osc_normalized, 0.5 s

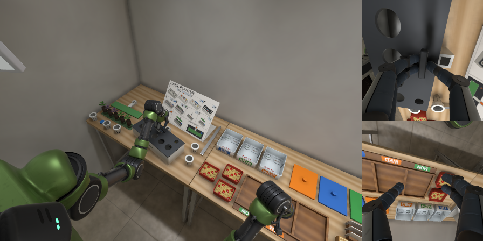R 620 -172 206, 10 16 -98, -63 77 7, 73, tips 0 -46 146, 12 45 147, -12 44 147. L 600 544 108, -8 0 -100, 99 13 -8, 12, tips 0 15 144, 12 -14 147, -12 -14 146. Base. Camera 185 -135 976, 46 54 -71, 78 -63 2

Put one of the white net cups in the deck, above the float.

[0.000, 0.000, 0.000, 0.000, 0.000, 0.000, -0.17, 0.000, 0.000, 0.000, 0.000, 0.000, 0.000, 0.000, 0.000, 0.000, -0.054, -0.027, 0.192, 0.110, 0.021, -0.100, 0.68, 0.000, 0.015, 0.006, 0.000, -0.025, 0.001, 0.000, -0.022, 0.001, 0.000, 0.000, 0.000]
